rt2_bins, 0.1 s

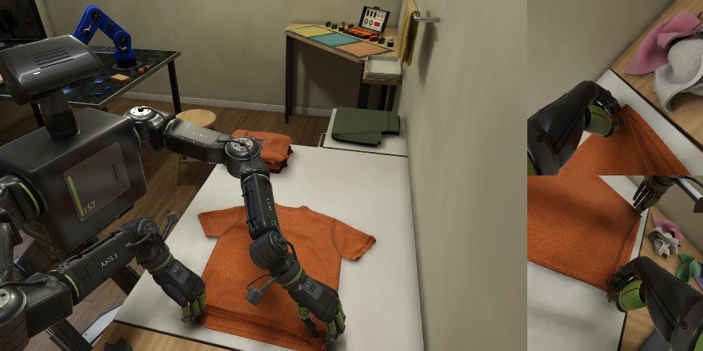R 381 -62 27, -14 -2 -99, 98 15 -14, 11, tips 15 35 124, 21 61 125, 4 61 125, -12 60 122, -28 61 110. L 683 12 24, 16 -1 -99, -99 1 -16, 11, tips 15 -35 124, 21 -61 125, 4 -61 125, -13 -60 122, -28 -61 109. Base. Camera 826 -476 776, -41 72 -56, 88 48 -2

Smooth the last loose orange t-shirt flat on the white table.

0 126 127 128 128 128 128 189 128 128 128 128 129 128 128 128 128 128 130 128 128 130 128 130 128 128 128 128 128 185 128 128 128 128 127 128 128 127 128 128 126 128 128 126 128 128 128 128
